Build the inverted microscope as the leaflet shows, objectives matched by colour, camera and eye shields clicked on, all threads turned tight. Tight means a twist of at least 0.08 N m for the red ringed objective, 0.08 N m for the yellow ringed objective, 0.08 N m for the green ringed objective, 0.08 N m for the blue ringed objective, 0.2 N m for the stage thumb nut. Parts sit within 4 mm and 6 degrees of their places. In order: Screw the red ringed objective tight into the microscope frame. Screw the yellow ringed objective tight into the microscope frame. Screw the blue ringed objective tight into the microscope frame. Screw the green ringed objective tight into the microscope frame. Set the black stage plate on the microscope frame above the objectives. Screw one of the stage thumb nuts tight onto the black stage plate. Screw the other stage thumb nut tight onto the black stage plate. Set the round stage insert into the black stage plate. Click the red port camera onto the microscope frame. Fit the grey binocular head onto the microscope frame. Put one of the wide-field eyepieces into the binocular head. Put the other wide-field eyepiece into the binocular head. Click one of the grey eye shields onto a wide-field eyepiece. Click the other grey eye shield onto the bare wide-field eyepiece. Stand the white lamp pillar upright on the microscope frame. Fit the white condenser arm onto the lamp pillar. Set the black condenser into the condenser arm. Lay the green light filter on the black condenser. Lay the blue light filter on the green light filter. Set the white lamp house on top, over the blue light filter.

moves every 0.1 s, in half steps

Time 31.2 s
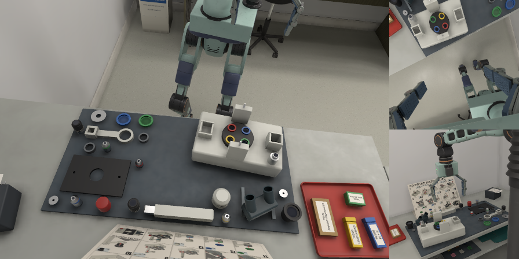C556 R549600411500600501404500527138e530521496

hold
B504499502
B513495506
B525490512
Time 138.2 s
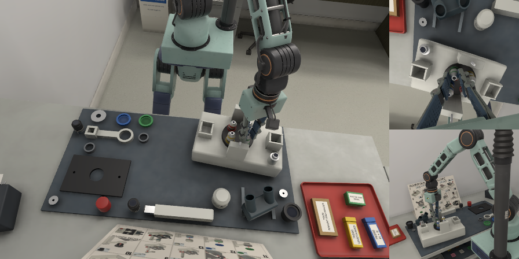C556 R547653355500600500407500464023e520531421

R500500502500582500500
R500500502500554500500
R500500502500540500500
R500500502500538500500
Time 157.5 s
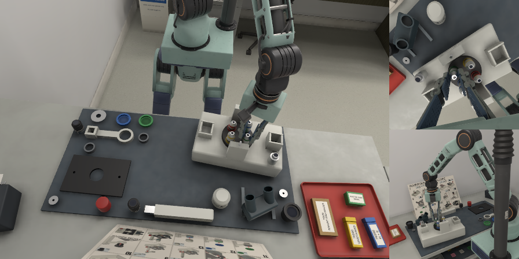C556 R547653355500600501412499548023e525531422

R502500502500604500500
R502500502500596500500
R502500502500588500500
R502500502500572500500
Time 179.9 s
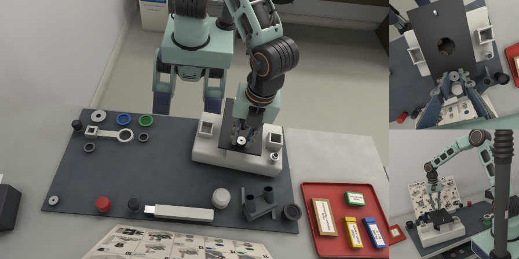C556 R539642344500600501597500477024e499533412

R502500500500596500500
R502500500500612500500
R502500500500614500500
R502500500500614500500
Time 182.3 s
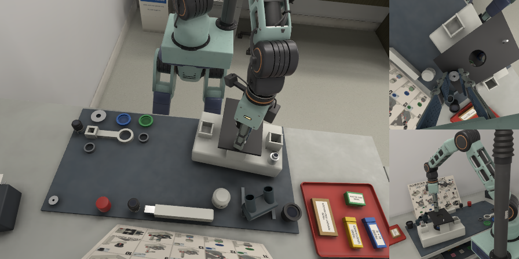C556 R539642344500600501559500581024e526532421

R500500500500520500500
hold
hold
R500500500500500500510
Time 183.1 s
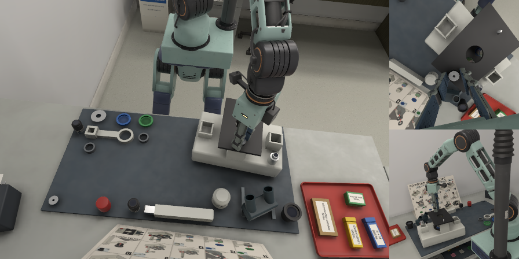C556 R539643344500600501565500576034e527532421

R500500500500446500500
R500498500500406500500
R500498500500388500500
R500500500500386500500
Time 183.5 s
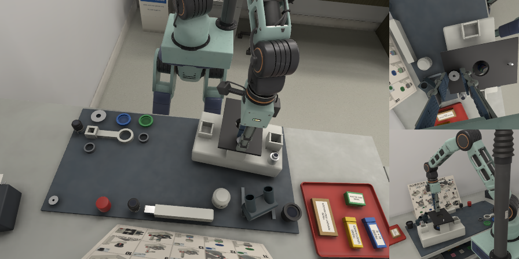C556 R539642344500600501513499599034e523531420

R500500500500384500500
R500500500500384500500
R500500500500384500500
R500500500500386500500
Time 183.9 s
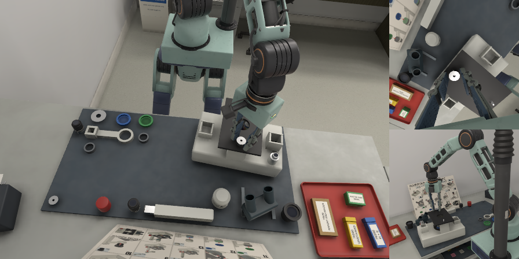C556 R539642344500600501432499573034e519531419

R500500500500386500500
R500500500500388500500
R500500500500386500500
R500500500500386500500
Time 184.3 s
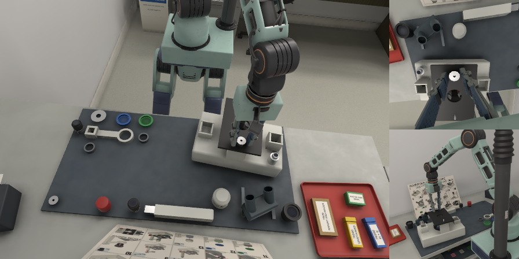C556 R539642344500600500401500484034e514531418

R500500500500386500500
R500500500500386500500
R500500500500388500500
R500500500500388500500
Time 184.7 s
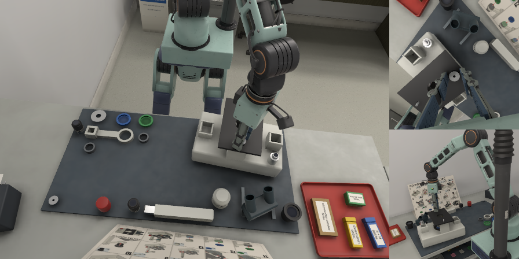C556 R539642344500600500449500414034e510531416

R500500500500386500500
R500500500500386500500
R500500500500384500500
R500500500500384500500
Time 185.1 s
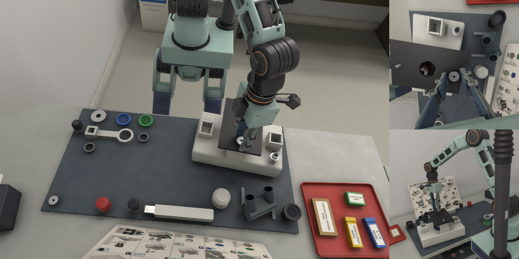C556 R539642344500600501533501406034e505532414

R500500500500386500500
R500500500500386500500
R500500500500388500500
R498500500500394500486
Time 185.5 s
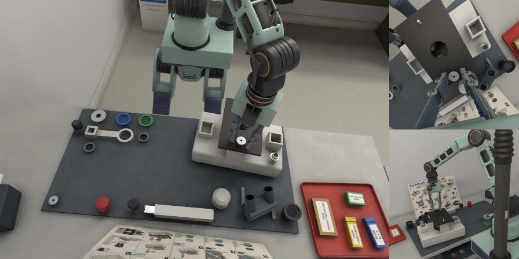C556 R539642344500600501589501454034e500533412

R498500500500438500500
R500502500500480500500
hold
hold
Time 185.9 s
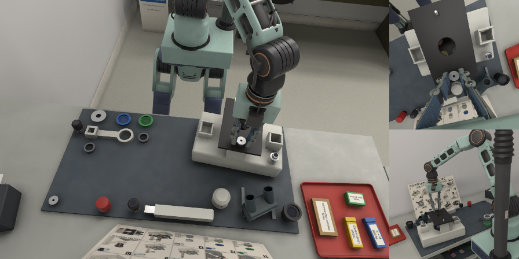C556 R539642344500600501598501481026e498534411

hold
R500502500500512500490
R500502500500554500500
R500502500500594500500
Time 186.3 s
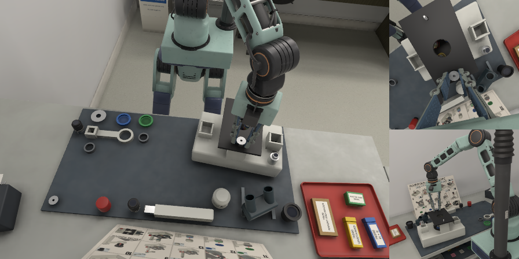C556 R539642344500600501589501454026e500533412

R502502500500612500500
R502502500500614500500
R502502500500614500500
R502502500500614500500
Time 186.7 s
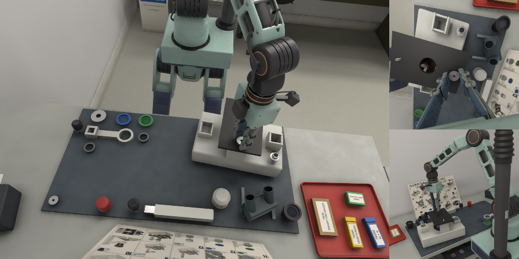C556 R539642344500600501523501403026e505532414

R502502500500614500500
R502500500500614500500
R502500500500616500500
R502500500500616500500
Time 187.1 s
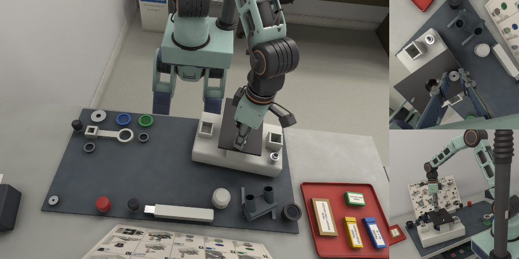C556 R539642344500600501440500420026e509531416

R502500500500616500500
R502500500500614500500
R502500500500616500500
R502500500500614500500
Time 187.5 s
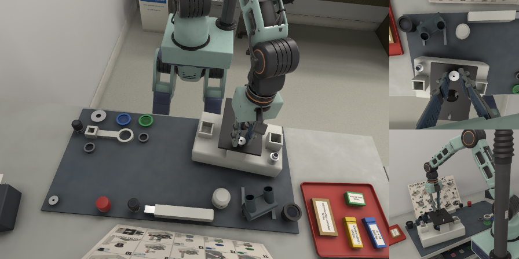C556 R539642344499600501400500494026e514531417

R502500500500614500500
R502500500500616500500
R500500500500616500500
R500500500500616500500
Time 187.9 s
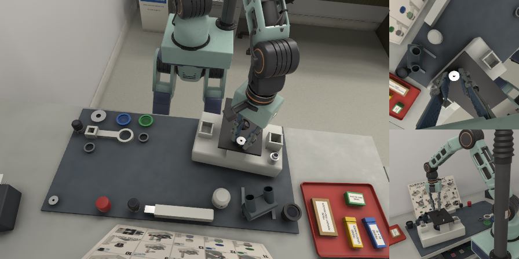C556 R539642344500600501432499573026e518531419

R500500500500612500500
R500500500500614500500
R500500500500614500500
R500500500500616500500
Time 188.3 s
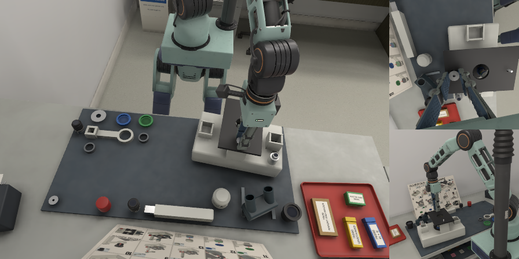C556 R539642344500600501511499599026e522531420

R500500500500616500500
R500500500500604500500
R500500500500562500500
hold
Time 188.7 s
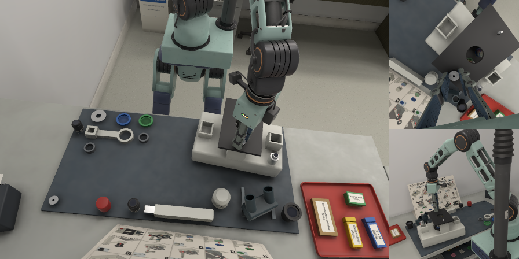C556 R539642344500600501566500575026e526532421

hold
R500500500500500500510
R500500500500500500507
hold
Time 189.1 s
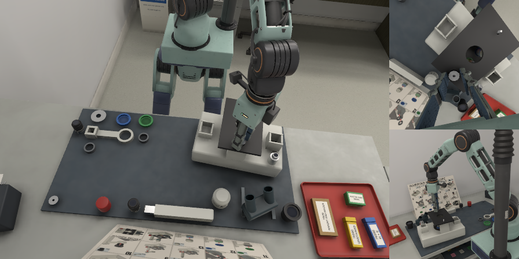C556 R539642344499600501566500575033e526532421

hold
hold
R500500500500470500500
R500500500500422500500
R500500500500394500500
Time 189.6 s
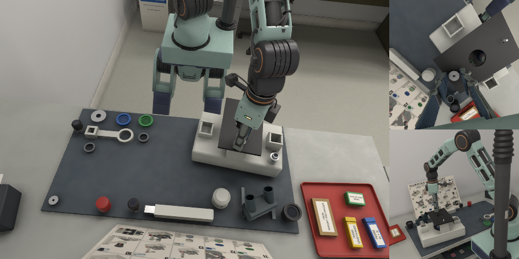C556 R539642344500600501543500590033e525532420

R500500500500386500500
R500500500500384500500
R500500500500386500500
R500500500500386500500
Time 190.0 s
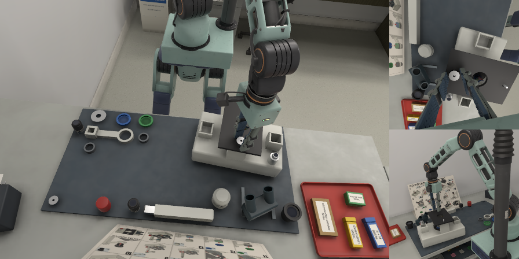C556 R539642344499600501469499595033e520531419

R500500500500386500500
R500500500500386500500
R500500500500386500500
R500500500500386500500
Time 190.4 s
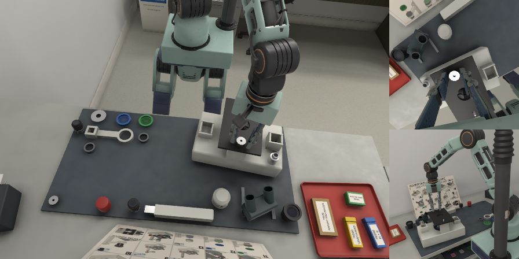C556 R539642344499600500404499527033e516531418

R500500500500386500500
R500500500500386500500
R500500500500384500500
R500500500500386500500
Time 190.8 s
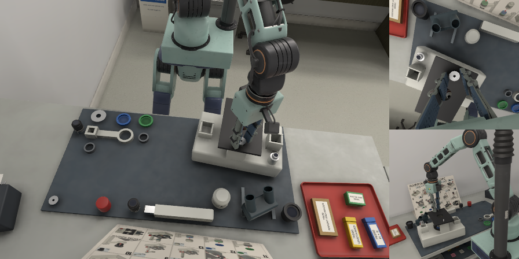C556 R539642344500600500412500453033e511531417

R500500500500386500500
R500500500500386500500
R500500500500384500500
R498500500500388502500e488502495
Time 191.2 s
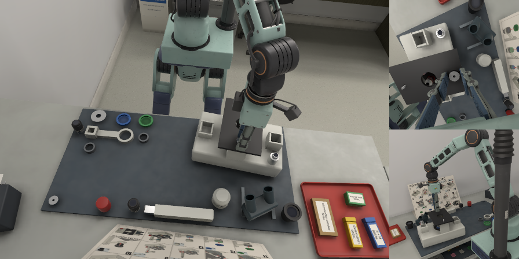C556 R539642344500600501480501402033e507532415

R500500500500388500500
R500500500500386500500
R498500500500386500500
R500500500500386500500
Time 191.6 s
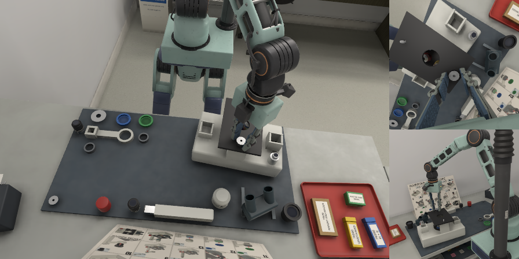C556 R539642344500600501570501428033e503532413

R500500500500386500487
R500500500500418500500
R500500500500462500500
hold
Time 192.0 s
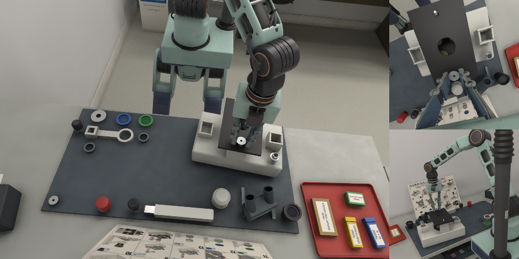C556 R539642344500600501598501480026e499534412

hold
R500502500500532500492
R500502500500578500500
R500502500500606500500
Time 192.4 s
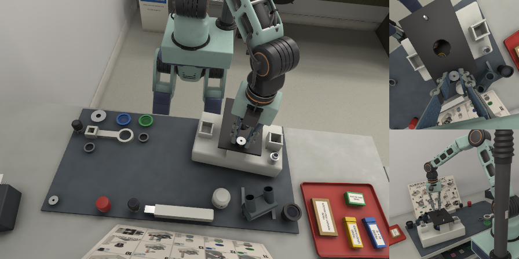C556 R539642344500600501589501455025e501533412

R502500500500614500500
R502500500500614500504
R502500500500614500500
R502500500500616500500
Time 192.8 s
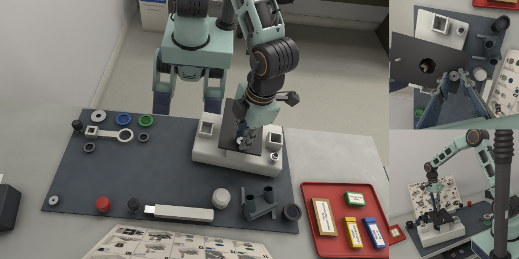C556 R539642344500600501522501403024e506532415

R502500500500612500500
R502500500500612500500
R502500500500616500500
R502500500500614500500
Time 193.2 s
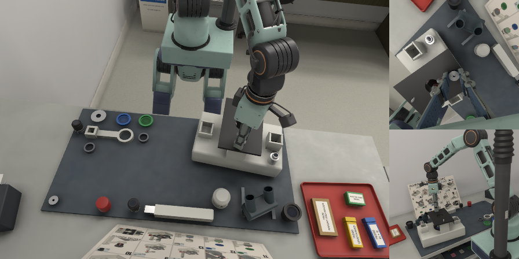C556 R539642344500600501440500420024e510531416

R502500500500614500500
R502500500500614500500
R502500500500614500500
R502500500500616500500
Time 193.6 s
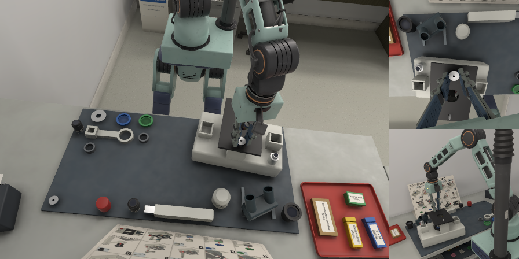C556 R539642344500600501400500495024e515531418

R502500500500612500500
R502500500500612500500
R502500500500612500500
R502500500500614500500
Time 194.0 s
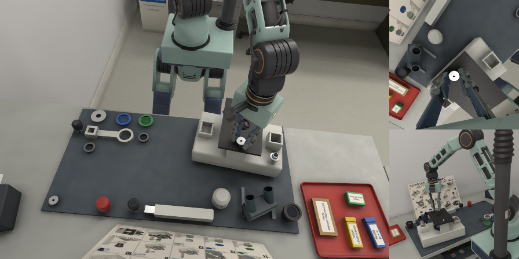C556 R539642344499600501431499573024e519531419

R502500500500614500500
R502500500500616500500
R502500500500616500500
R502500500500614500500
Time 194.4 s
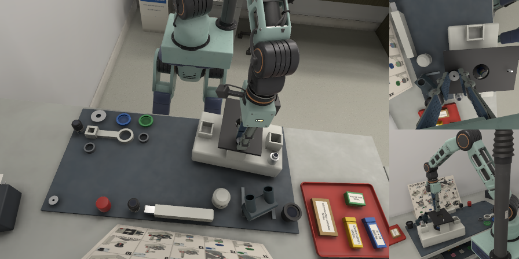C556 R539642344499600501511499599024e524532420

R502500500500614500500
R502500500500584500500
R502500500500538500500
R502500500500508500500
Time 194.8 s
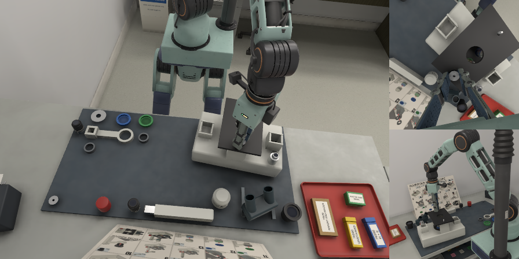C556 R539642344499600501565500576024e527532421

hold
R502500500500498500510
R502500500500498500509
hold
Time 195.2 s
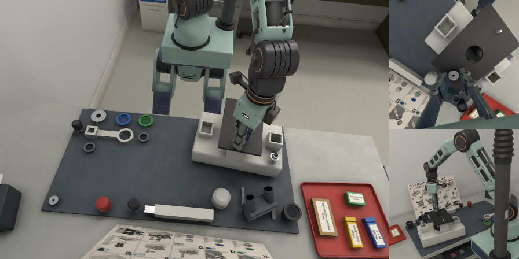C556 R539642344500600501566500576034e527532421

hold
hold
R498500500500470500500
R498500500500422500500
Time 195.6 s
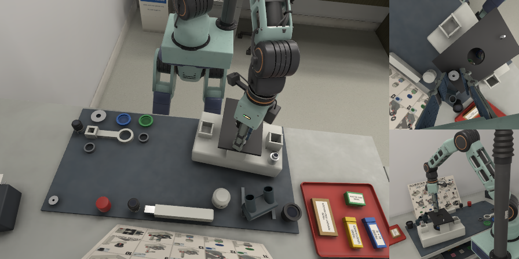C556 R539642344499600501558500581034e526532421

R498500500500394500500
R500500500500386500500
R500500500500386500500
R500500500500384500500
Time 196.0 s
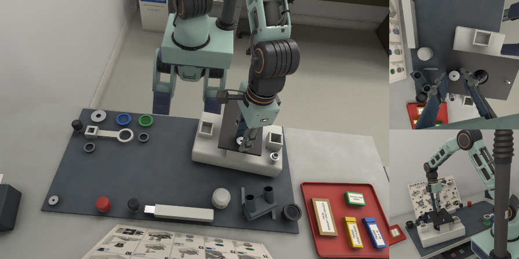C556 R539642344499600501468499595034e522531420

R500500500500386500500
R500500500500388500500
R500500500500384500500
R500500500500386500500
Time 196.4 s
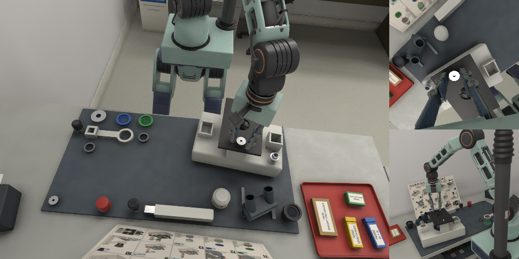C556 R539643344499600500407499537034e517531419

R500500500500384500500
R500500500500386500500
R500498500500388500500
R500500500500386500500
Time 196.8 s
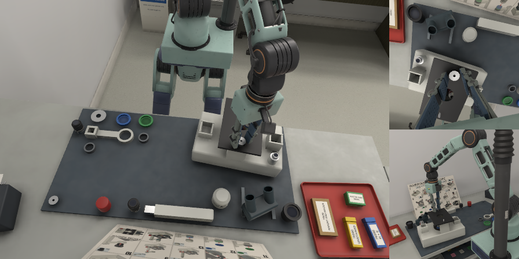C556 R539642344500600500412500453034e513531417

R500500500500388500500
R500500500500386502500
R500500500500384500500
R500500500500386500500
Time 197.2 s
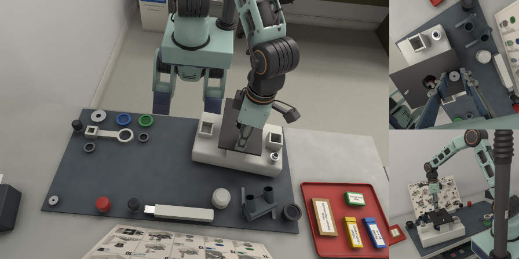C556 R539642344500600500480500402034e508531416

R498500500500386500500
R500500500500386500500
R500500500500386500500
R500500500500388500500
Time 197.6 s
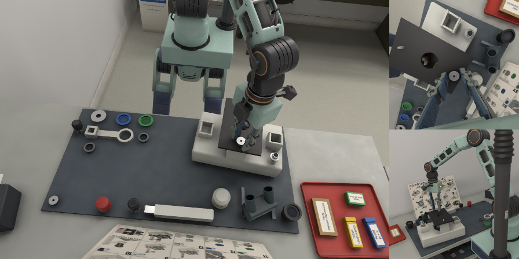C556 R539642344500600501562501421034e503532414

R500500500500386500500
R500500500500386500486
R500500500500418500500
R500500500500464500500
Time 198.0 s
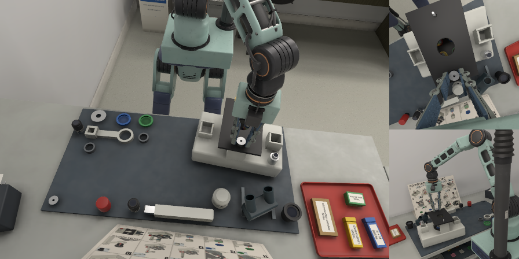C556 R539642344500600501597500477027e499534412

hold
hold
R500502500500530500500
R500502500500576500490
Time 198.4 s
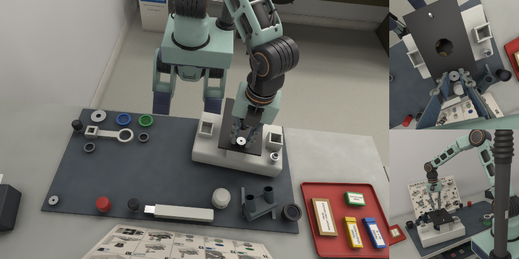C556 R539642344500600501593500464026e499534412

R500502500500606500500
R500502500500612500500
R500502500500614500500
R500500500500616500500
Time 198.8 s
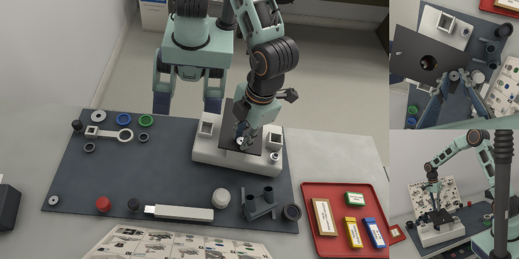C556 R539642344500600501534501406026e504532414

R500500500500614500500
R500500500500614500500
R500500500500614500500
R500500500500614500500
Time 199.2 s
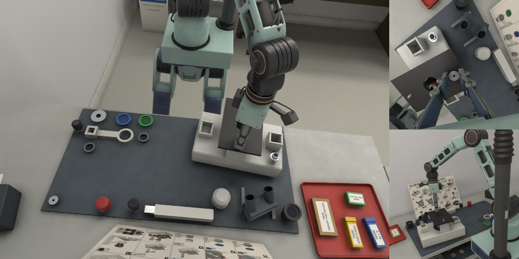C556 R539642344500600500449500414026e509531416

R500500500500614500500
R500500500500612500500
R500500500500614500500
R500500500500612500500
